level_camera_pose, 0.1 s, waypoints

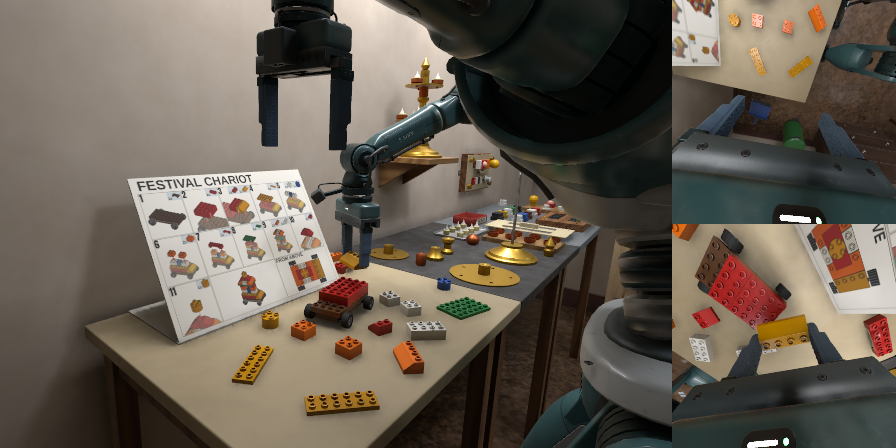R 48 248 837, 1 100 0, -46 0 89, 62. L -41 1 494, 0 100 0, 76 0 -65, 103. Base. Camera 346, 1 21 98, 100 -3 0
R512562459501600500454500589062 L490500374500600500576500435103 B500500500

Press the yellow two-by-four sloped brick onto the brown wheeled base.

R503559440500600499416500555052
